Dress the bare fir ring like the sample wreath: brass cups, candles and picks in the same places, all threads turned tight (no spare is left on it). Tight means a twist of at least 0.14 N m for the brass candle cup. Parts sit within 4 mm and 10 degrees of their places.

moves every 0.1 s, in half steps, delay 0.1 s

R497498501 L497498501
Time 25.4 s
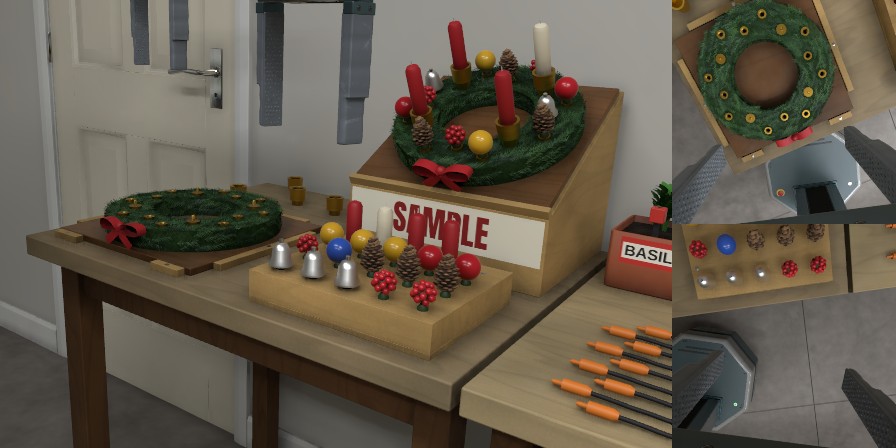C516 R495527428500600500561500421128e470444348 L432518534500600500561500421128e366464585

L499504508
L501512518
L508530541500496500500
L516550566500492500500
L523568591500488500500
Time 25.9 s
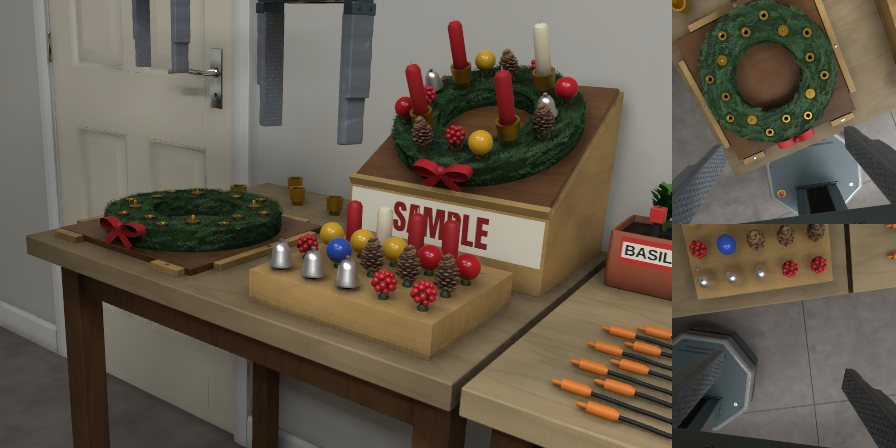C516 R495527428500600500561500421128e470444349 L433519536500600500561500421128e365465586

L528582609500486500460
L530590619500484500460
L530594623501482498460e480564526
L531594626501480498468e484560521
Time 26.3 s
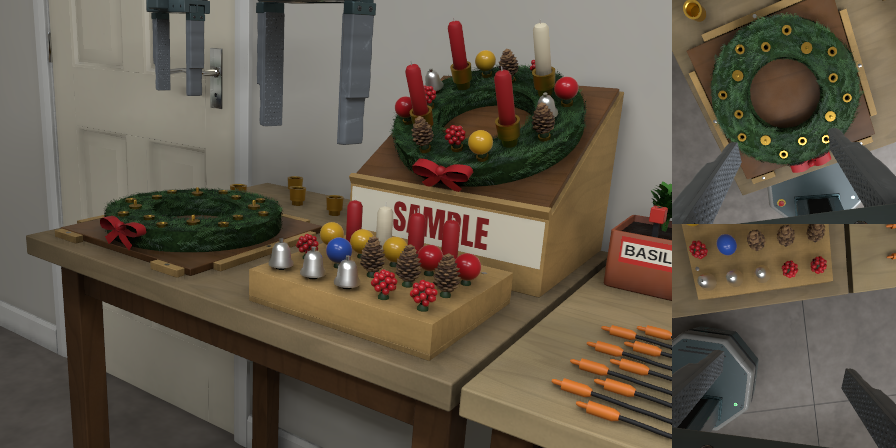C516 R495527429500600500561500421128e470444349 L437531551499600499567500426088e362474590

L531594626501480498500e488556517
L531594626503480499500
L531594626503482499500
L533594627503482499500
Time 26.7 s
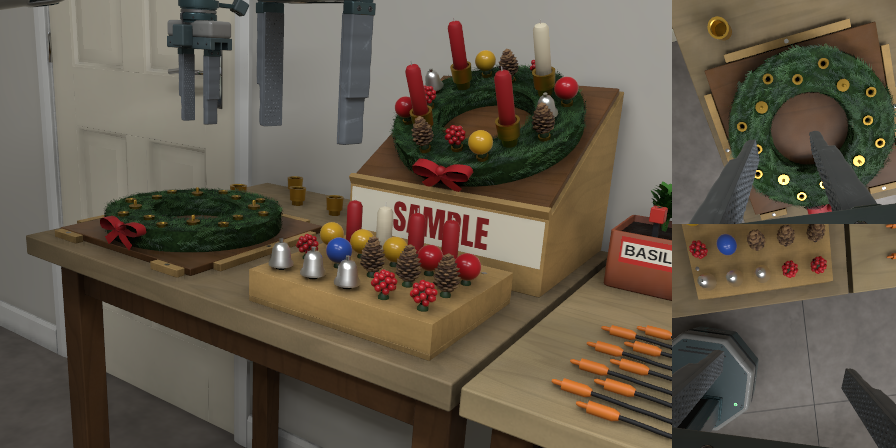C516 R495527429500600500561500421128e470444348 L442547572499600499575500434056e360485594

L531594626501482498500
L533594627501480498500
L534594625501480498500
L533592622503482499500
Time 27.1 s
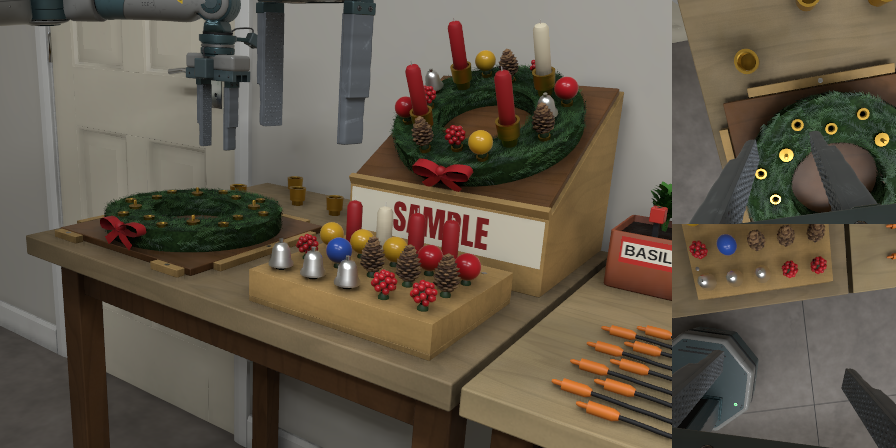C516 R495527429500600500561500421128e470444348 L447560589499600499580500440056e362492594

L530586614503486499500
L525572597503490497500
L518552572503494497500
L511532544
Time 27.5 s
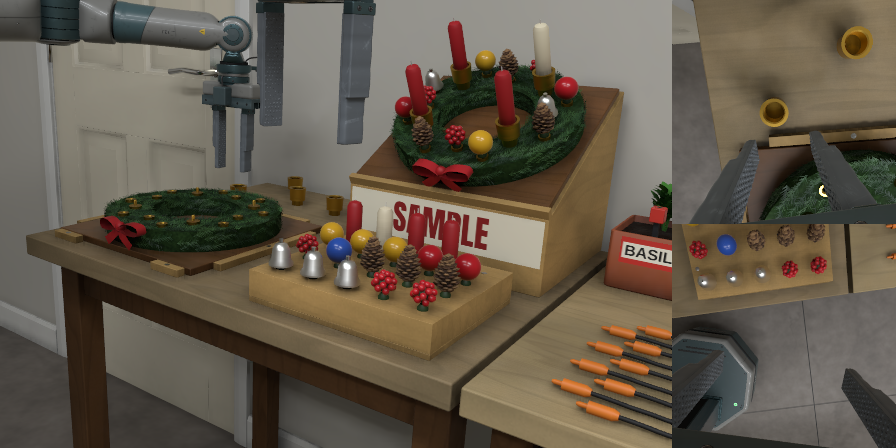C516 R495527429500600500561500421128e470444348 L451574607499600499585500447056e368500591

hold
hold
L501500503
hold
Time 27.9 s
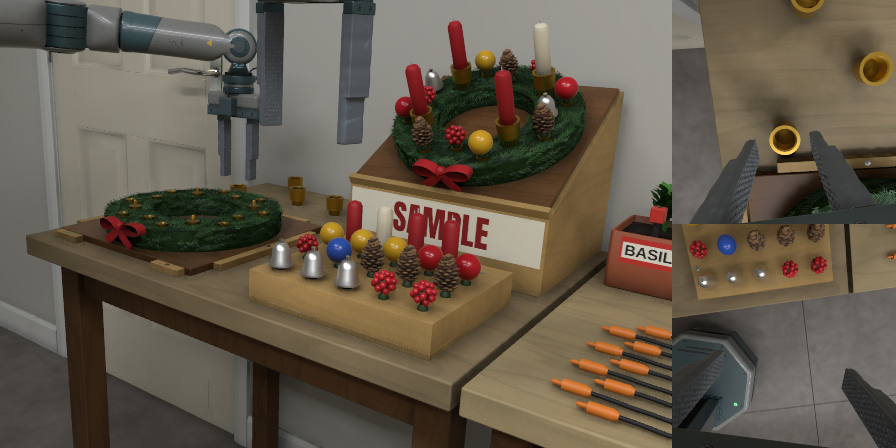C516 R495527429500600500561500421128e470444348 L453578613500600500586500448056e371502590

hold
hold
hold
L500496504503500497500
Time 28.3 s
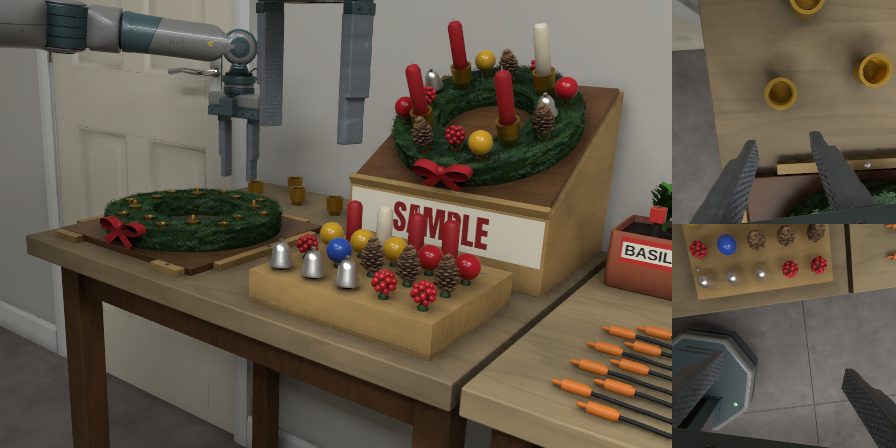C516 R495527429500600500561500421128e470444348 L453578613500600500586500448056e371503590

L506496511509500495500
L514496524517500490500
L523496532524498485500
L530494542531498479500
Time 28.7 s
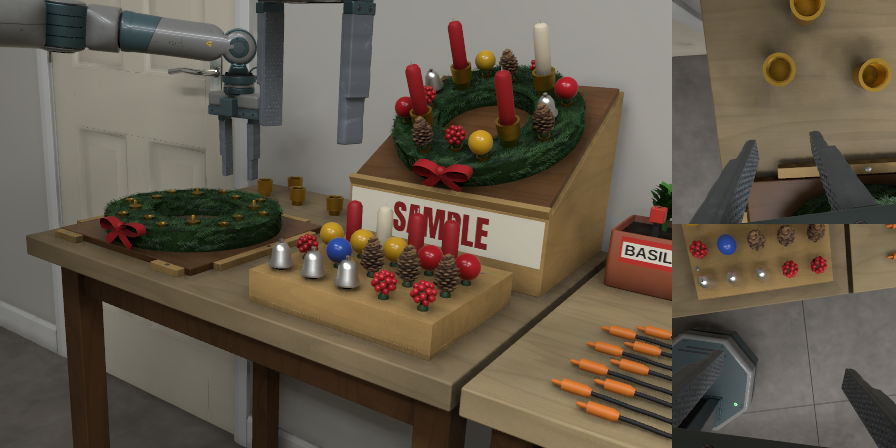C516 R495527429500600500561500421128e470444348 L455578615503600505586500448056e370502591

L534494546534500478500
L531494544528500482500
L527494538519500487500
L516496527
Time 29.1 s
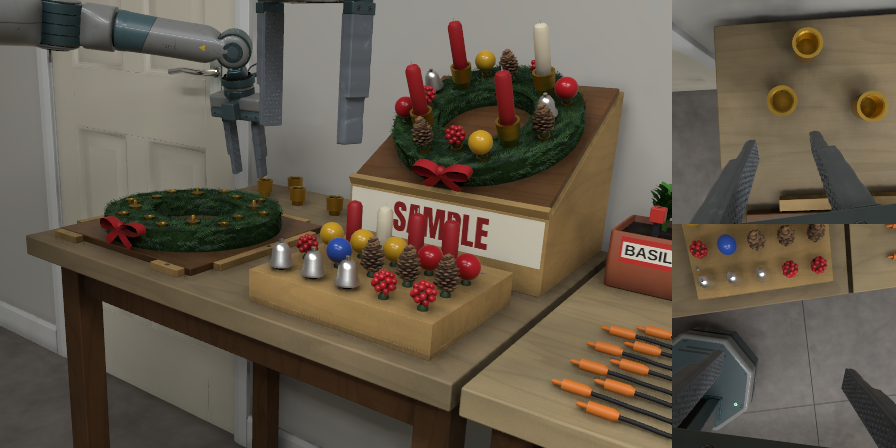C516 R495527429500600500561500421128e470444348 L459578621511597520586500449056e368501592

hold
L502498505503500499500
hold
hold
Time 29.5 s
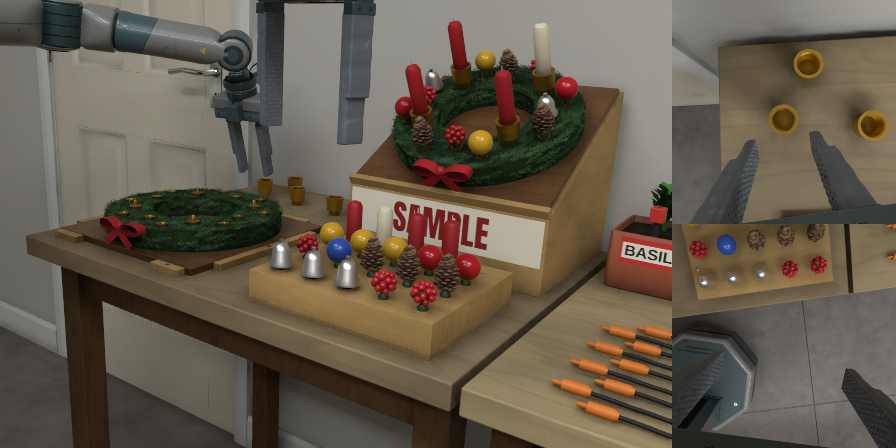C516 R495527429500600500561500421128e470444348 L461577624514596524586500449056e368502591

L498498499
hold
hold
hold
L496498498
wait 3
L505498513500498500500
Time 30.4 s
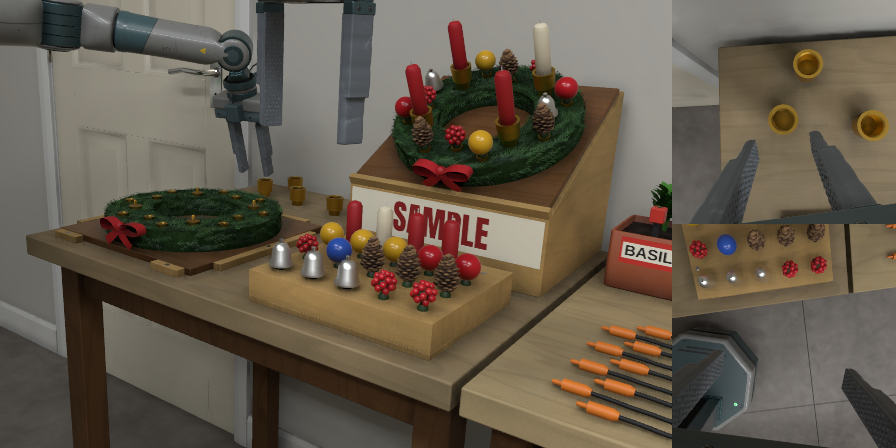C516 R495527429500600500561500421128e470444348 L461577624514596524586500449056e368501592

L515498526500496500500
L523498537500494500500
L525498537500494500500
L518498528
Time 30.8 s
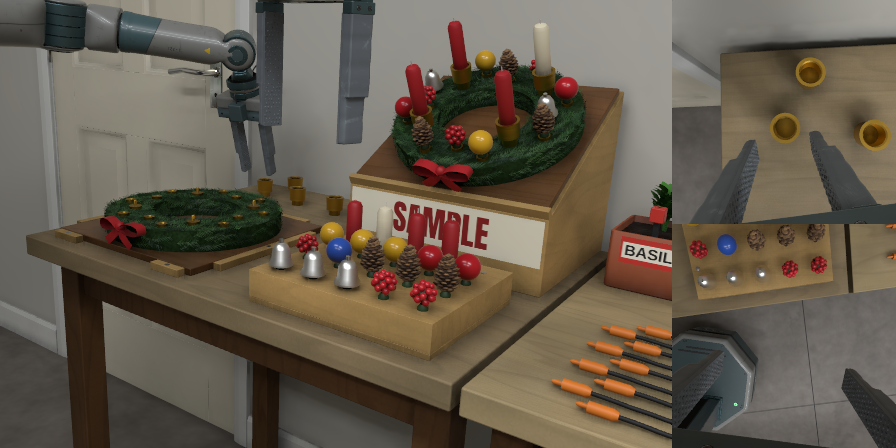C516 R495527429500600500561500421128e470444348 L464577628514596524587500451056e373502589

L509498515501496498500
hold
hold
hold
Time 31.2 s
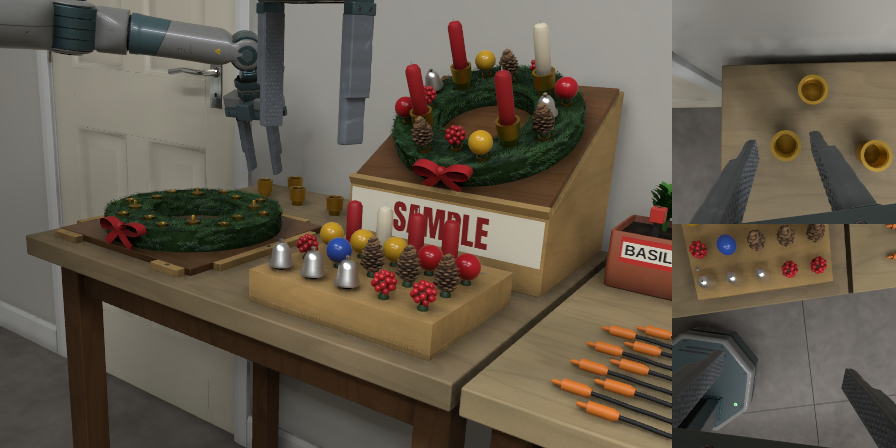C516 R495527429500600500561500421128e470444348 L465577630513596525588500452056e375503588

hold
L500510500
L501524498
L501548498
